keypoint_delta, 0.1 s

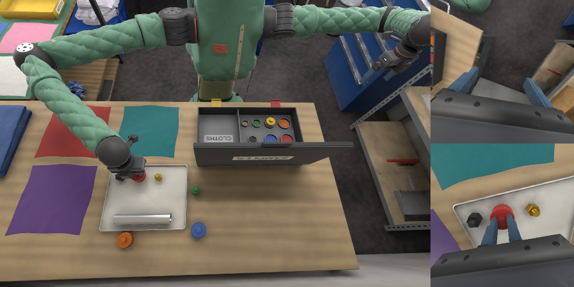R -269 762 225, 0 100 0, 100 0 2, 20. L 658 591 568, 0 100 0, 98 0 22, 100. Base. Camera 825, 4 91 42, 100 -4 0

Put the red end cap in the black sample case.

R499468529508500500492500499 L500500501500501499500500499 B500500500
